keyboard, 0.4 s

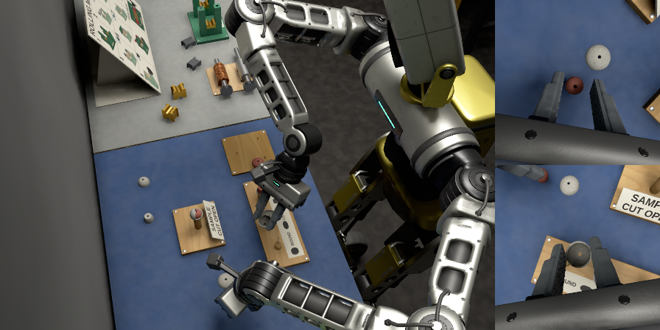R 36 1006 568, -34 87 -36, -72 0 69, 28. L -36 1063 425, -31 91 28, 68 0 73, 31. Base. Camera 1119, 0 82 58, 100 0 0

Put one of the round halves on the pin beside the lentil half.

R> d26 f19 s14 x2
